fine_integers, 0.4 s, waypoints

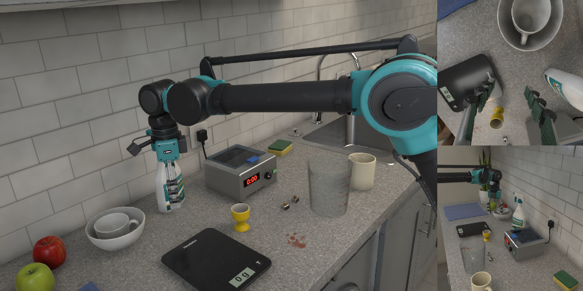R 382 -735 127, 1 0 -100, -56 -83 0, 68. Camera 817 -70 564, -62 -69 -37, -72 69 -8
38191,-73499,12709,30008,-9267,127,6754

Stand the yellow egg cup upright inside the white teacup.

25492,-63455,11170,30043,-9282,17,6754
